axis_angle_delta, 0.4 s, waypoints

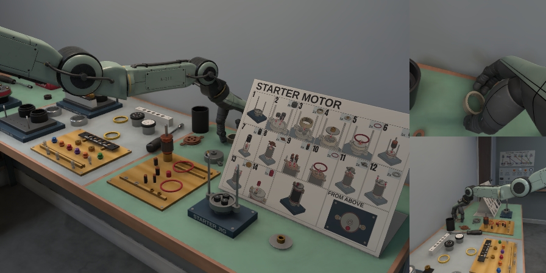R 719 516 20, -2 3 -100, 85 52 0, 56, tips 20 19 149, 31 94 150, 8 94 150, -13 49 80. Base. Camera 764 -689 580, -10 90 -42, 99 11 -1

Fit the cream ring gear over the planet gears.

position: 0.1 0.1 0.0; rotation: 0.59 -0.79 -0.15 0.2; gripper: 5.1; thumb: 0.0 0.3 0.0; index: 0.0 -0.3 0.0; middle: 0.0 -0.4 0.0; ring: 0.0 0.0 0.0
base: 0.0 0.0 0.0
